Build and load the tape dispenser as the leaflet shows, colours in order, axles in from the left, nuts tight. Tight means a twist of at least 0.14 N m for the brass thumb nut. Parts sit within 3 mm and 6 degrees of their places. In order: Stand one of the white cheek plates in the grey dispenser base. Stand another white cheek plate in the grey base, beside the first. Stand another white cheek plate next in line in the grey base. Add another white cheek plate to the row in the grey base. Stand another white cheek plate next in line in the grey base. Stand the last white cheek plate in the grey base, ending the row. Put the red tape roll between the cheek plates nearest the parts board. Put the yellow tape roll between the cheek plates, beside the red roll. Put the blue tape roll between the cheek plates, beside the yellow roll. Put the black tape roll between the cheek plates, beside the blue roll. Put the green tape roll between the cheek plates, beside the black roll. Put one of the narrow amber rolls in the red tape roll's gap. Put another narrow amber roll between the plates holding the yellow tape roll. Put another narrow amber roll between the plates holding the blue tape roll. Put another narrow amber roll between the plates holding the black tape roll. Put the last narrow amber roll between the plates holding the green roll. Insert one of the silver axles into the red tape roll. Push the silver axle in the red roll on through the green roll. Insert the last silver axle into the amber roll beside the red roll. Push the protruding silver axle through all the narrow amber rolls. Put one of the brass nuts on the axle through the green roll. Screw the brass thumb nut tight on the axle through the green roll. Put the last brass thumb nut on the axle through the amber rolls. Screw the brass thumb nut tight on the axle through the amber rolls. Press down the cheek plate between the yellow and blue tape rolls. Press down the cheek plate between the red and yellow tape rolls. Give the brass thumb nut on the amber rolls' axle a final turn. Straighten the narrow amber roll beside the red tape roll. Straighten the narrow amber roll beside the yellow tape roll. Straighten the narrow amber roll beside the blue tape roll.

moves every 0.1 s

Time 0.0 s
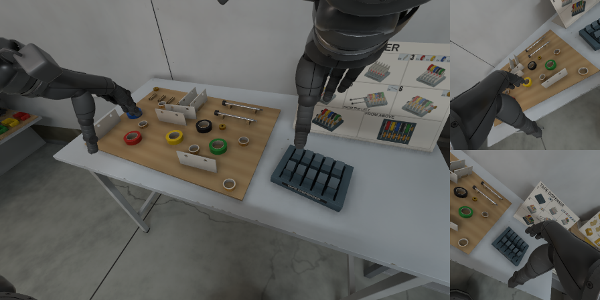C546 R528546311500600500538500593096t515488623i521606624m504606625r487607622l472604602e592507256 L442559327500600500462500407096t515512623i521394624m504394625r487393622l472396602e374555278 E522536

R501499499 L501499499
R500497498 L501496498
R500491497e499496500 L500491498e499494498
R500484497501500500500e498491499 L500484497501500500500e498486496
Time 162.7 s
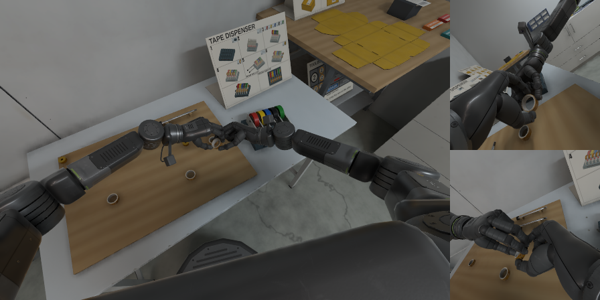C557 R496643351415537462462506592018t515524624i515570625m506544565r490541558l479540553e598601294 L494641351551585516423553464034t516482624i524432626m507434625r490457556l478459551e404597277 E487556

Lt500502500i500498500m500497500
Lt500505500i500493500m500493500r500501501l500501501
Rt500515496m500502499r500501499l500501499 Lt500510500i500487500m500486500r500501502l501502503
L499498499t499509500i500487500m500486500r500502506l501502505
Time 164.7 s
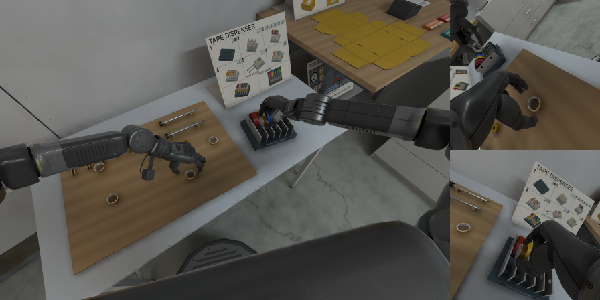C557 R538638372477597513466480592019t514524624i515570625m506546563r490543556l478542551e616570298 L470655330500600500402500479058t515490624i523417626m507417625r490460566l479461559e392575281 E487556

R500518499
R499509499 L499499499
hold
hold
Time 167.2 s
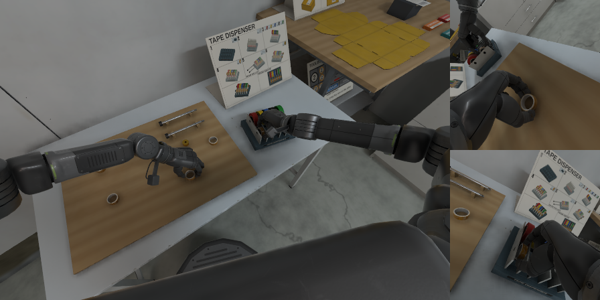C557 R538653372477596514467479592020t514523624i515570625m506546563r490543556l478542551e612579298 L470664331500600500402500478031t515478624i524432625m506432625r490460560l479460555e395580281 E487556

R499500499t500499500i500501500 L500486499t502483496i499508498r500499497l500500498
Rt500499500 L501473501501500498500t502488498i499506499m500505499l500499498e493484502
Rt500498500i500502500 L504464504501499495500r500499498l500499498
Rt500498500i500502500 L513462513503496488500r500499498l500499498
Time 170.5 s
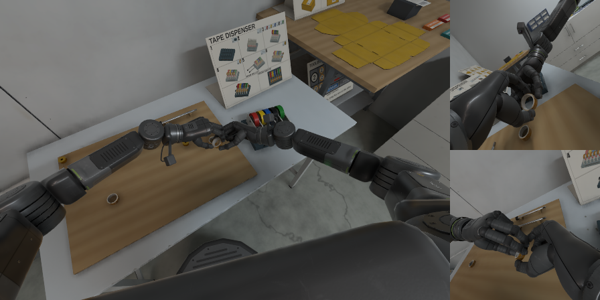C557 R497643351415537462462508592021t515522624i515572625m506543574r490540566l478539560e598601294 L494641351551585516423553464031t516478624i524431625m506433625r490457556l478458551e405597277 E487556

Rt500499500i500499500
Rt500506499i501494499r500500499l501500499
Rt501512497i502488497m500500497r500500497l501500497
Rt501516496i502485496
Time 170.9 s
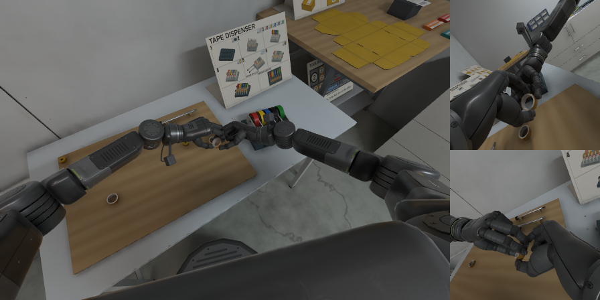C557 R497643351415537462463509592019t515523624i516571625m506543573r490540565l479539558e598601294 L494641351551585516423553464031t516478624i524431625m506433625r490457556l478458551e405597277 E487556

Rm500500497r500500497l501500497
Rt501515496i501484496m500500497r500500497l501501498
Rt501515497m500500497l501501498
Rm500500497r500500497l500500498 Lt501489498
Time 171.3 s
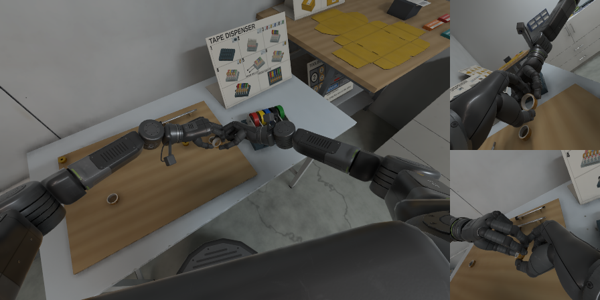C557 R497643351415537462463509592018t515523624i515570625m506544569r490540561l479540555e598601294 L494641351551585516423553464031t516478624i524431625m506433625r490457556l478458551e405597277 E487556

Rm500500497l500500498 Lt501495499i499503499m500502499
Rm500500497r500501497l500500498 L499498499t500501500i500499500m500499500
hold
Rm500501497r500501498l500501498 Lt500501500i500498500m500498500
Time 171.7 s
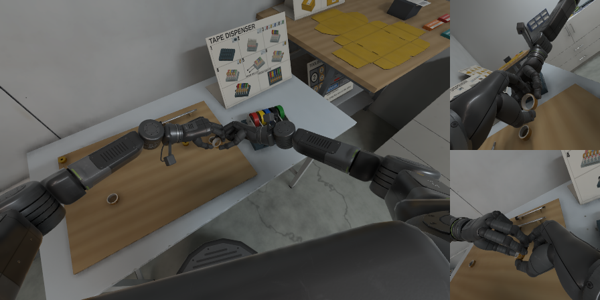C557 R497643351415537462462509592018t515523624i515570625m506544565r490541558l479540553e598601294 L494641351551585516423553464034t516480624i524430625m506431625r490457556l478458551e405597277 E487556

L499498499t500502500i500498500m500498500
Rr500501498 Lt500503500i500497500m500497500
Lt500508500i500491500m500490500r500501502l500501501
Lt499510500i500489500m500487500r500502506l501502505
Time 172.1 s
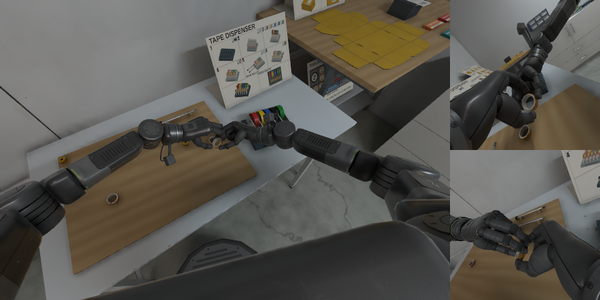C557 R497643351415537462463509592019t515523624i514570625m506545563r490542556l478541551e598601294 L494641351551585516423553464042t516483625i524426626m506427625r490457556l478459551e405597277 E487556

Rr499502499l500501500 L497495498t499507500r500501504l501501504e495495501
L494490497r501503504e490491500
R505496502502500498500 L490484498500499502500r501502504l501502503
R515492508503500495500 L487481501498498504500l501502503
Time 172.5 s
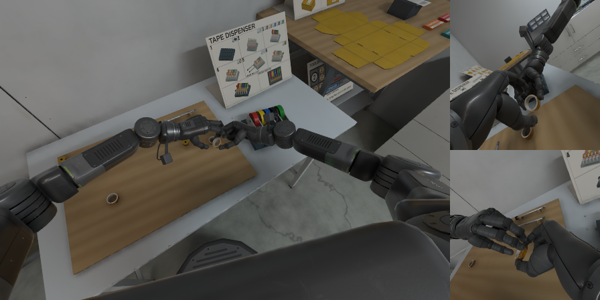C557 R498642352415538462463508592019t515523624i514570625m506545563r489543556l478542551e599600294 L492638350550585516423552464058t515490625i524417625m506417625r490461562l479460556e401593277 E487556

R530485519507501489500e519468511 L490488511495497511500t500499500r500500502
R544480529513500480500 L497504524491495520500r499499501l500500501
R551479532518501474500 L504516533490493525500r499499501l500499501
R551483526519502473500 L505521536490492527500r500499501
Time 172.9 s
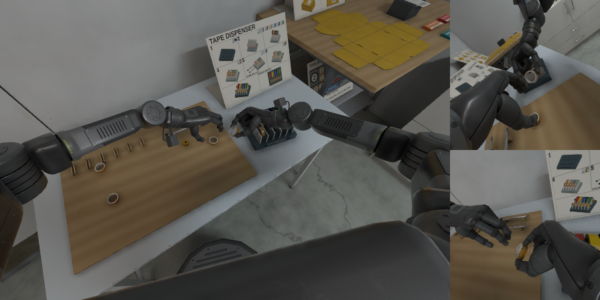C557 R514637362428563471465502594019t515523624i514570625m506545563r489543556l478542551e608583299 L489639359527596509416528454058t515490625i524417625m506416625r490460565l479462558e406577290 E487556

R544485518519503474500e520449505 L503521530491493523500r500499501l500499501
R537487512518502477500e515458502 L501520519495496515500r500500501
R530490508516502480500e512477495 L500521509497498509500
R529494507515502480500 L499522505498498506500
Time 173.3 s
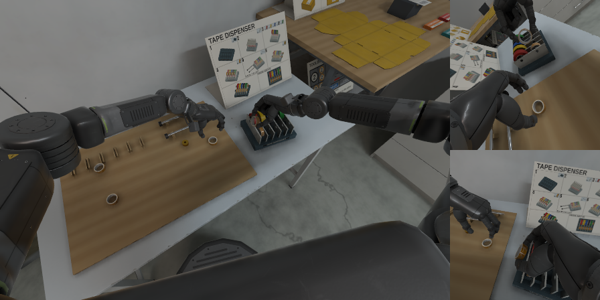C557 R531634369453588493467490594019t515523624i514570625m506545563r489543556l478542551e615566299 L489649368503600500415503447058t515490625i524417625m506416625r490460566l479461559e422572299 E487556

R531497509517503479500 L500519503
R529504510516503480500 L500515500
R519516506510502487500t500516496 L500507499
R507523502505500494500
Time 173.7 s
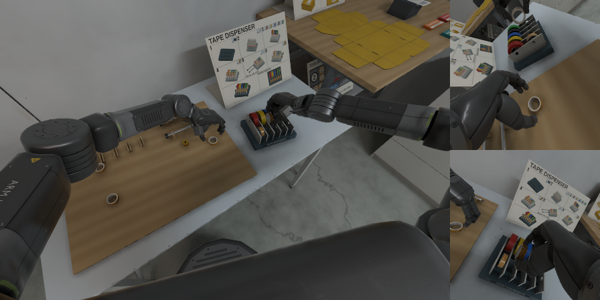C557 R544636374476596512466480592019t515523624i514570625m506545563r489543556l478542551e618568295 L489655369500600500416500446058t515490625i524417625m506416625r490460566l479461559e427576299 E487556

R501522500
R500514499
R499506498
hold
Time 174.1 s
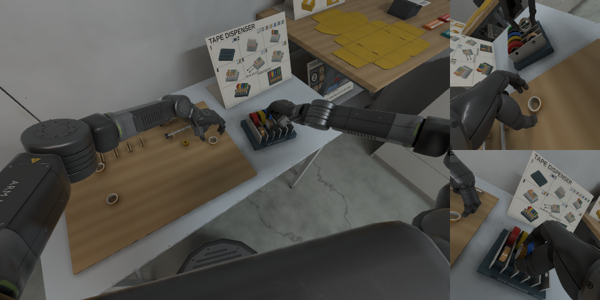C557 R544643374478597514466479592019t514523624i514570625m506545563r489543556l478542551e617572295 L489655369500600500416500446058t515490625i524417625m506416625r490460566l479461559e427576299 E487556

hold
R500500500499500501500 L500508499t500496500i500504500m500505500
R500502500499500503500 L500517499501501500500t500495500i500505500e511511498
R499504500 L501520498i500505500m500505500e513513498
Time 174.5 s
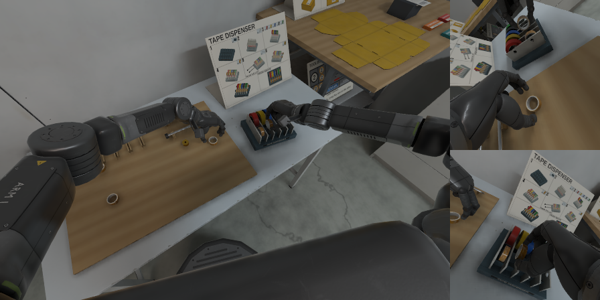C557 R544644374476596513466479592019t514523624i514570625m506545563r489543556l478542551e616572295 L489659369500600500415500447051t515487625i524420625m506420625r490460566l479461559e429579298 E487556

R499507499 L500515499t500496500i500505500m500505500
R499513499 L500510499t500496500i500505500m500505500
R500518498 L499505499t500496500i500505500m500505500
R499516498 L499501499t500496500i500506500m500505500
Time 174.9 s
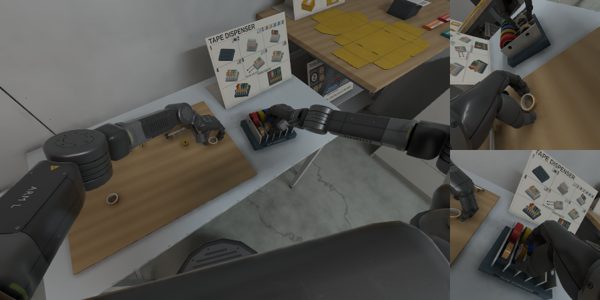C557 R544650374475596513466479592019t514523624i514570625m506545563r489543556l478542551e615575296 L489664369500600500415500447042t515483625i524426625m506426625r490460566l479461559e432582297 E487556

R499509499 L499501498500500500500t500495500i500506500m500505500
R499503500 Li500506500m500505500
Lt500494500i500506500m500505500
Lt500493500i500506500m500505500
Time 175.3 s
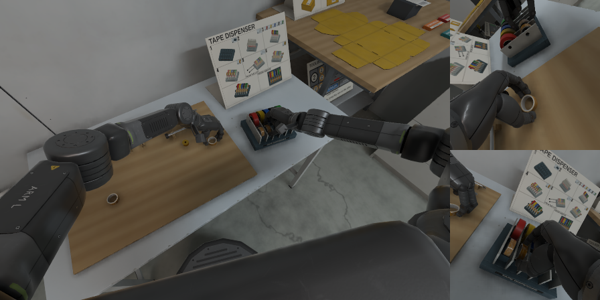C557 R544652374475596513466479592019t514523624i514570625m506545563r489543556l478542551e614577296 L489664369500600500415500447034t515482625i524433626m506432626r490460566l479461559e432582298 E487556

R500499499 Lt500498500i499502500m500505500
Lt500494499i499503499m500502499
Lt500488497i499506498m500504498r500500498l500500499
L499501498t501481496i499508498m500506497r500500497l500500497
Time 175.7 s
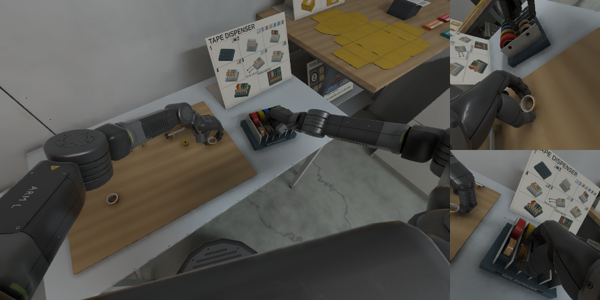C557 R544653374475596513466479592019t514523624i514570625m506545563r489543556l478542551e614577296 L489664369500600500415500447032t515481625i524434626m506434625r490460566l479461559e432582298 E487556

Lt501480496i499508498r500500497l501500497
Lm500507497r500500497
Lr500500497l501499498
Rt501512498i502489498 L500499498i499509497r500500497l501500498
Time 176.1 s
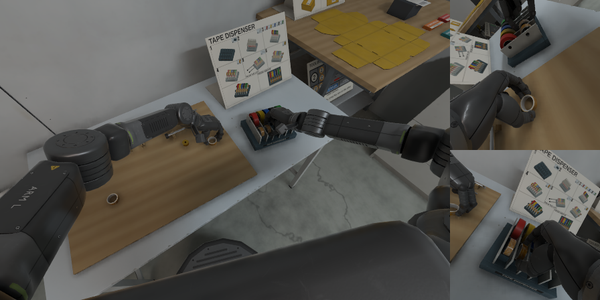C557 R544652374475596513466479592019t514523624i514570625m506545563r489543556l478542551e614577296 L489664369500600500415500447030t515480625i524435626m506434625r490460562l479460556e432582298 E487556

R499499499t501504499i501496499 L500494498i499509498r500500497l500500498
R499500499t500499500i500501500 L499486498t502482496r500499497l500500498
Rt500499500 L498473497501500498500
Rt500498500i500502500 L498464493502501495500r500499498l500499498
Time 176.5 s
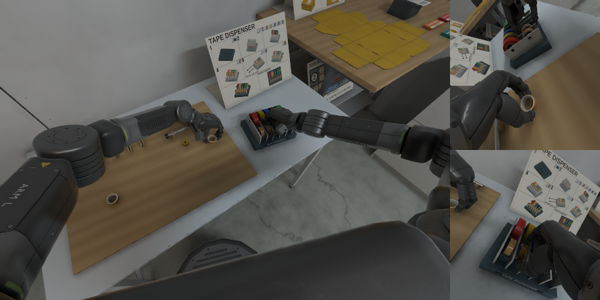C557 R544653374475596513466479592022t515521624i515571625m506545563r489543556l478542551e614577295 L489659368501600501415501447030t515479624i525434626m506434625r490459558l479460553e428579298 E487556

Rt500498500i500502500 L498461484505503488500e457486493
R499498499t500495500i500505500m500500502r500499501l500499501 L498465472507506481500e447502479
R499493499t500496500i500504500m500499506r500499502l500500503 L497469463509507475500i498509497r500499499l500499499e445524464
R499484499499500500500m500498507r500498506l500499504 L497470462511508472500e454542453
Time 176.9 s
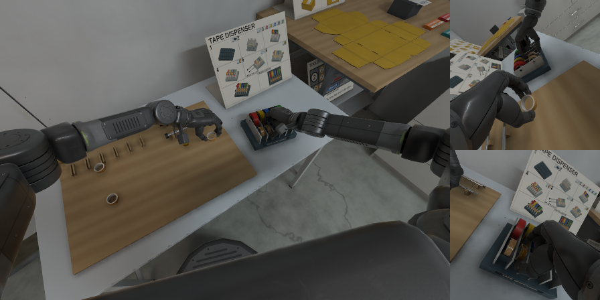C557 R544652374475596513466479592028t514517624i515576625m506544565r490542557l478541552e614577295 L490644359525596509415526454030t515479624i525434626m506434625r490459557l478459552e408578290 E487556

R497471498498500501500m500499507r500499504l501497504 L500482469510507475500
R493461496496500504500m500500505r501497504l501498505 L504495479507505482500t503482496r499499499
R481463492489500510500r501498504 L507505489503503489500
R470474487482499516500m500501502e495475515 L507509498
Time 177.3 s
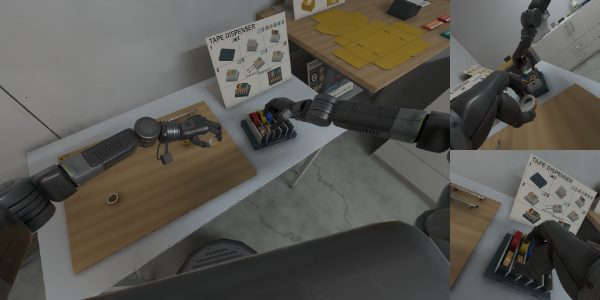C557 R541639373469595506468484593028t514516624i515577625m506543573r490539563l478539558e617569297 L492639350550585516423552464030t516479625i524434626m506434625r490458556l478458551e402594277 E487556

R464483485480498519500r500500502l501500502e491484516 L505508501
R467490486482499520500e491501510 L501504500
R467496484482498521500r499501501e492519503
R466501483483497524500e491538495
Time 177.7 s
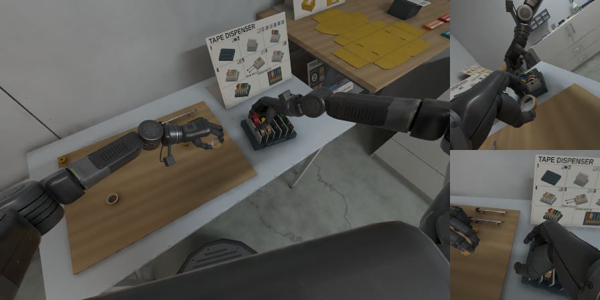C557 R526634366444580480467500595029t515516624i515577625m506544574r490539565l479539560e613568301 L494642351551585516423553464030t516479625i524434626m506434625r490458556l478458551e404597276 E487556

R467506482485497527500r500501501e488551489
R466510482486498529500e483556486
R466511483488498527500 L500499499
R466512483492498520500
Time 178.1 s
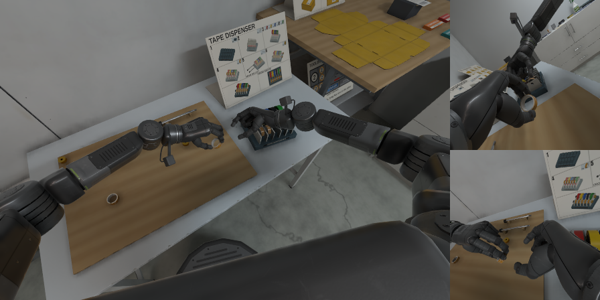C557 R511636358420548464462506592029t515516624i515577625m506544574r490540566l479539560e606589297 L493642351551585516423553464030t516479625i524434626m506434625r490458556l478458551e404597277 E487556

R468512484496499510500
R473510486499500504500
R481507490
R490503495
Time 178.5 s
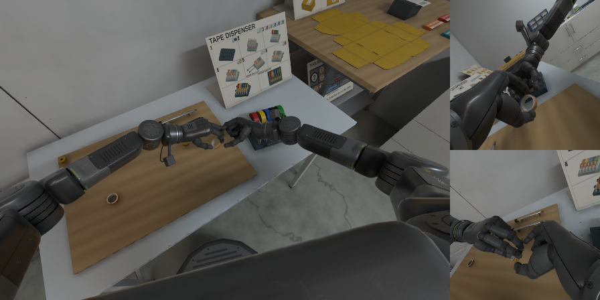C557 R500641353416538462461505592029t515516624i515577625m506544574r490540566l479539560e600598295 L494642351551585516423553464030t516479625i524434626m506434625r490458556l478458551e404597277 E487556

R496501497
hold
hold
R494503496t500501500i500499500
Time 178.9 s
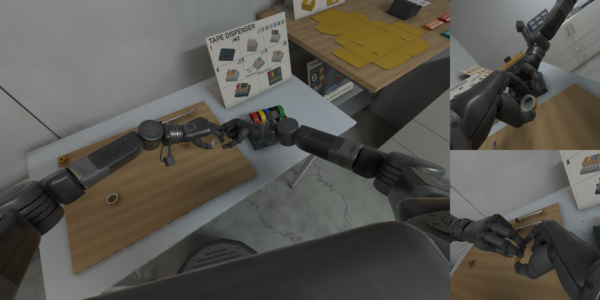C557 R499641353416539462461505592029t515516624i515577625m506544574r490540566l479539560e600598295 L494642351551585516423553464030t516479625i524434626m506434625r490458556l478458551e404597277 E487556

R490506493t500505500i500495500 Lt501483496r500499500
R491505494
R496501498501500499500t500505500i500495500
Rt500504500i500495500
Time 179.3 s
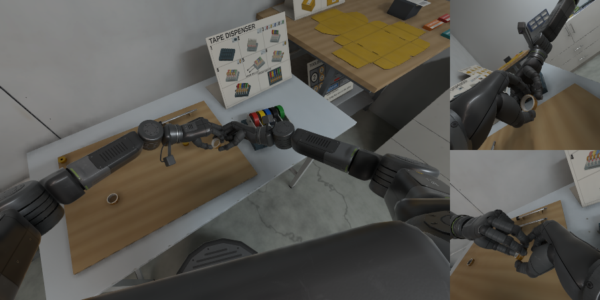C557 R496643351416539462461505592022t515521624i515572625m506544574r490540566l479539560e598600295 L494642351551585516423553464030t516479624i524434626m506434625r490457556l478458551e404597277 E487556

Rt500504500
Rt501501500i501498500
Rt501507498i501492498m500500499r500500499l500500498
Rt501513497i502487497m500500497r500500497l500500497
Rt501515496i502485496
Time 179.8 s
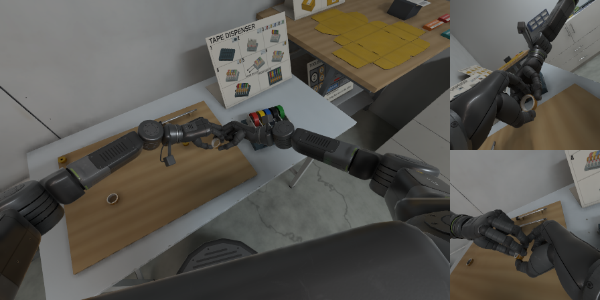C557 R496643351416540462461505592019t515523624i515570625m507544572r490540564l479539558e598600295 L494642351551585516423553464030t516479624i524434626m506434625r490457556l478458551e404597277 E487556

Rt501516497i502485497m500500497r500500497l501500497
Rm500500497r500500497
Rm500500497l501501498 Lt500487497i499507498m500505498
Rm500500497r500500497l500500498 L499498499t500495499i500502499m500502499
Lt500501500i500499500m500499500
Ri502484496m500500497r500500497l500500498 L499498499t500501500i500499500m500499500
Lt500502500i500498500m500498500
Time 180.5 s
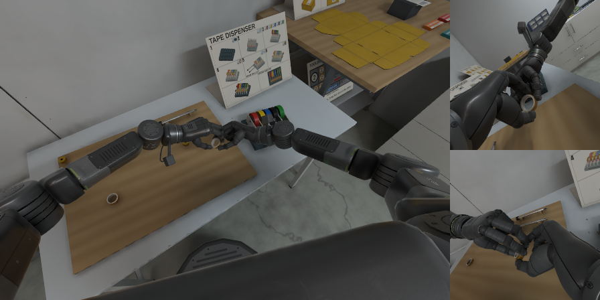C557 R496643351416539462461505592019t515523624i516570626m507544566r491540558l479540553e598600295 L494641351551585516423553464034t516481624i525432626m506433625r490457556l478458551e404596277 E487556

Rm500500497r499501498l500501498 Lt500502500i500498500m500498500
Lt500505500i500493500m500493500r500501501l500501501
Lt500509500i499487500m500488500r500500503l500502504
Rm500501499r500501499l500501499 L499498498t500508500i499487500m500487500r500502506l500501503
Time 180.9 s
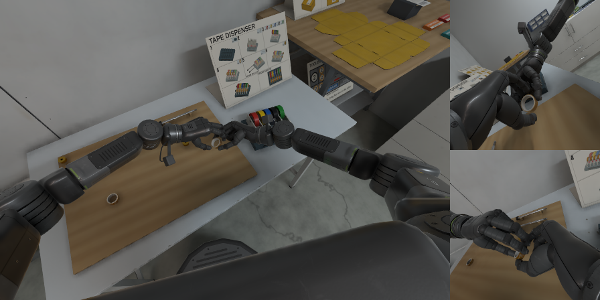C557 R496643351416540462461505592019t515523624i516570626m507544563r490541557l479540552e598600295 L493641351551585516423553464050t515488624i524422626m506423625r490458558l478460554e404596277 E487556

L496493497t500504500r500501503l501501505
R501498499 L491486496r500503504l501501504
R510494503501500497500r500502499 L481480492501501502500r500502503l501501504
R522490508503500493500e516477507 L470479487500503503500r500501503l500500502e472480492
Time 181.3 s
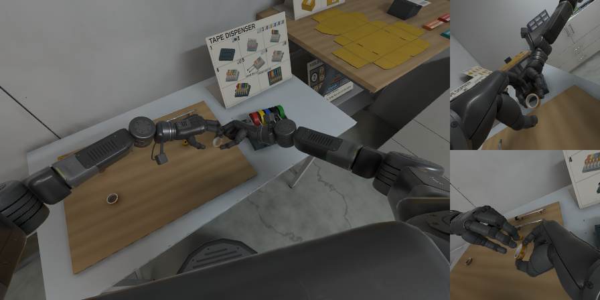C557 R499642352417542463461505592019t515523624i516570626m507545563r490542556l478541551e599599295 L488635348549585516422552465058t515490624i524417626m506417625r490461564l479461558e399593275 E487556

R539483515508500483500 L457487480500506506500r500500502l500500502e469479486
R552479520513500475500 L449499475500509509500e469482480
R561478526518501471500 L442505471499511511500r500499502e471483477
R560482525519502471500 L442508470499511512500e474484478
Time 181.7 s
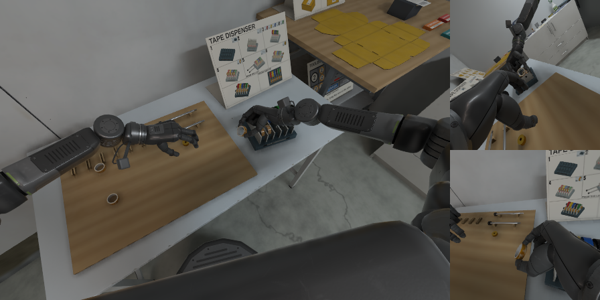C557 R522637362438574475463500593019t515523624i516570626m507545563r490543556l478541551e611576300 L466636338539591510412541475058t515490624i524417626m506417625r490460566l478461560e386585268 E487556

R554484524520503473500 L446507472499511511500e478485480
R548488522520504476500 L451507474499510510500e482487482
R544492522519504479500 L451507474499510510500e484487483
R543497521519503480500 L446508472499510511500e483485480
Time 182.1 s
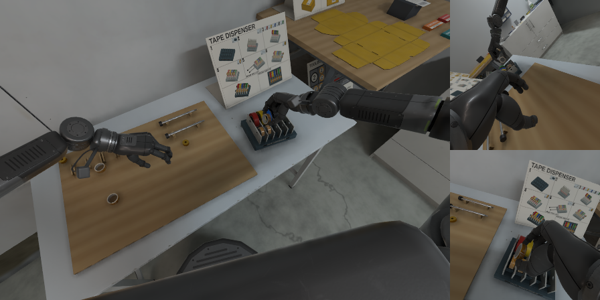C557 R543633373465594502466486593019t515523624i516570626m507545563r490543556l478541551e618562298 L444639327526596505404527488058t515490624i524417626m506417625r490460566l478461560e378579260 E487556

R536506516516503483500t502515497 L441509470499511512500e484485479
R520517509509502490500 L441508470499512512500e486486479
R508524504504501495500 L440509469499512512500e487486479
R501521501 L443510470499511512500e489488480
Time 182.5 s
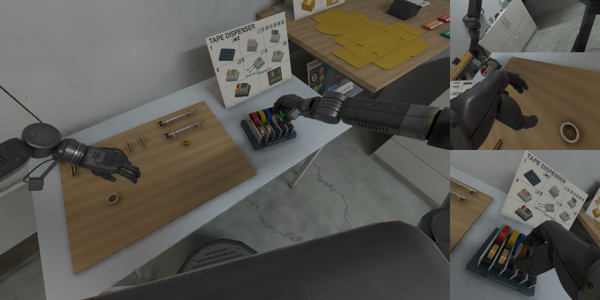C557 R551641377478597513466480592019t515523624i516570626m507545563r490543556l478541551e619566295 L419643315510599501401510504058t515490624i524417626m506417625r490460566l478461560e371573250 E487556

R500513500 L450514474499510511500e493493485
R500505499 L464522481499507508500e498500492
L479526489500504505500e501505499
L491524495
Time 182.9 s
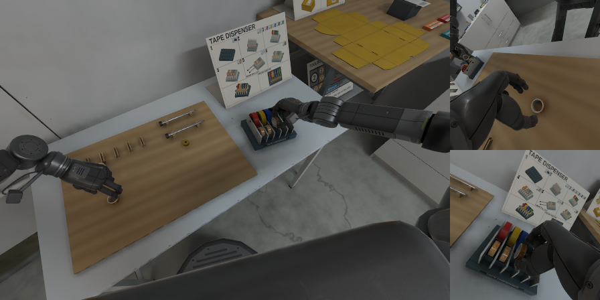C557 R552643377478597514466479592019t515523624i516570626m507545563r490543556l478541551e618568296 L406652308500600500401500513058t515490624i524417626m506417625r490460566l478461560e370572246 E487556

L498516499
hold
hold
hold
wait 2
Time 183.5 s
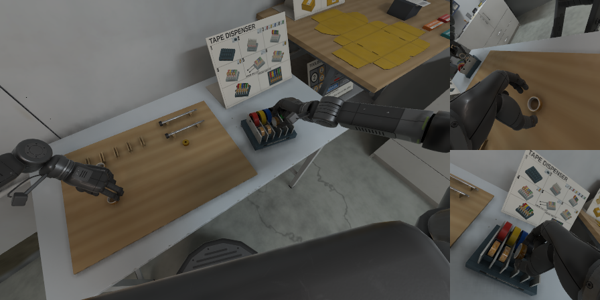C557 R551643377478597514466479592019t515523624i516570626m507545563r490543556l478541551e618568296 L405655308500600500401500513058t515490624i524417626m506417625r490460566l478461560e371574247 E487556

L501500500
hold
hold
hold
R500502500500501500500 L501508499499501500500t500495500i500505500m500505500
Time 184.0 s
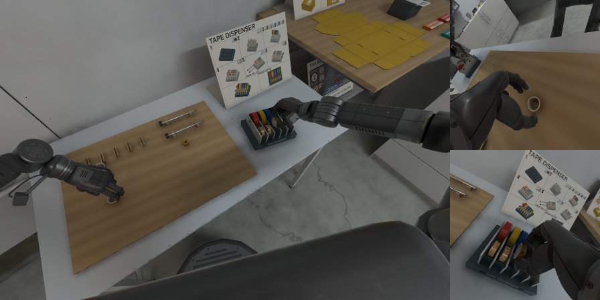C557 R551643377478597514466479592019t515523624i516570626m507545563r490543556l478541551e618568296 L406655308500600501401500513058t515490624i524417626m506417625r490460566l478461560e371574247 E487556

R501504501501502499500 L502517499
R501506501 L502520500t500495500i500505500m500505500
R501508499 L500515500t500496500i500505500m500505500
R500513499 L499509499t499496500i500505500m500505500
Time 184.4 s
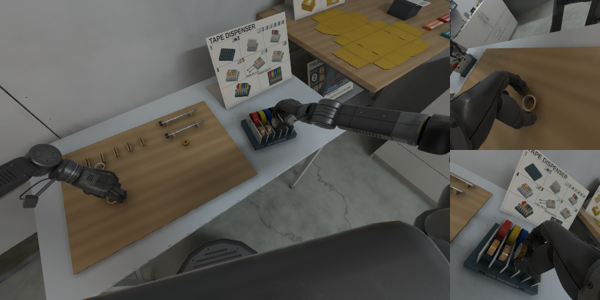C557 R552646377479597515467479592019t515523624i516570626m507545563r490543556l478541551e618570296 L406662308500600499401500514047t516485624i524423626m506423625r490460566l478461560e373578249 E487556

R500519499 L500505499t499496500i500505500m500505500
R500516499 Lt500496500i500506500m500505500
R500510499 Lt500496500i500506500m500505500
Lt500495500i500506500m500505500
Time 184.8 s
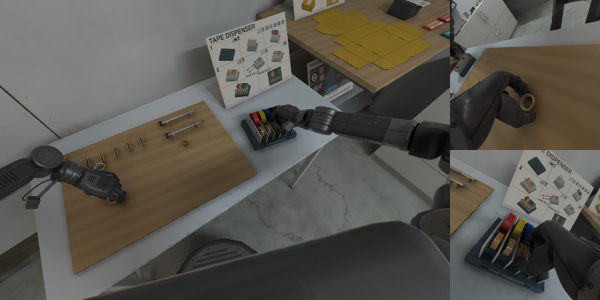C557 R552652377479597515467479592019t515523624i516570626m507545563r490543556l478541551e616574296 L406663308500600500401500514036t515481625i524429626m506430625r490460566l478461560e373579249 E487556

Lt500495500i500507500m500505500
Lt500499500i500507500m500501500
Li500508500m500499500
Lt500493499i499505499m500503499r500500499l501500499
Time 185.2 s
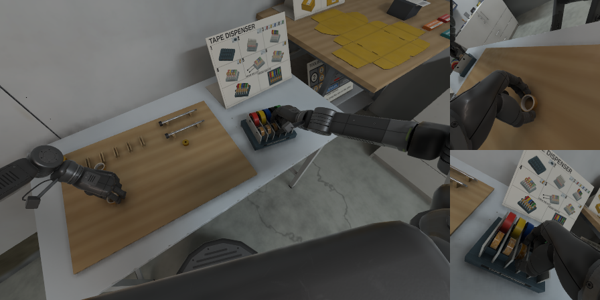C557 R552653377479597515467479592019t515523624i516570625m507545563r490543556l478541551e616575296 L406663308500600500401500514033t515481625i524433627m506431625r490460566l478461560e373579250 E487556

Lt501485497i499506497m500506498r500500497l501500497
Lt502480495i498508496m500508497
Lt502482496i499509497r500500497l501500497
Li498510498m500508498r500500497l501500497
